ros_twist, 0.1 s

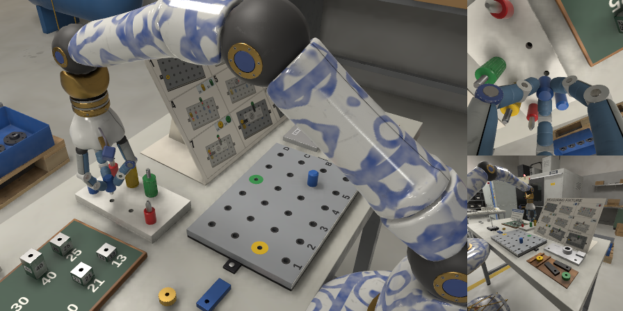R 627 45 74, 0 0 -100, 87 49 0, 15, tips 0 -16 146, 13 8 146, -13 7 146. Base. Camera 85 442 593, 45 -67 -60, -83 -55 -1

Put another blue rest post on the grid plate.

twist: {linear: {x: -0.118, y: -0.098, z: 0.176}, angular: {x: 0.00, y: 0.00, z: 0.00}}
gripper: {position: 0.001}
thumb: {thumb_x: 0.000, thumb_y: 0.000, thumb_z: 0.000}
index: {index_x: 0.000, index_y: 0.000, index_z: 0.000}
middle: {middle_x: 0.000, middle_y: 0.000, middle_z: 0.000}
cmd_vel: {linear: {x: 0.000, y: 0.000}, angular: {z: 0.00}}
